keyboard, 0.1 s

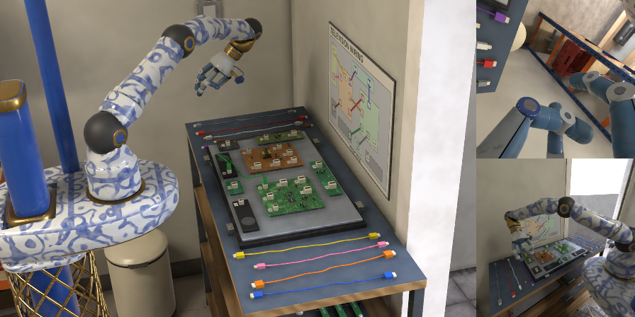R -169 849 1977, -66 74 -13, -73 -67 -14, 38, tips 0 29 102, 23 13 147, -23 13 147. Base. Camera 1053, -3 49 87, 100 6 0

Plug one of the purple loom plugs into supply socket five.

> f14 w1
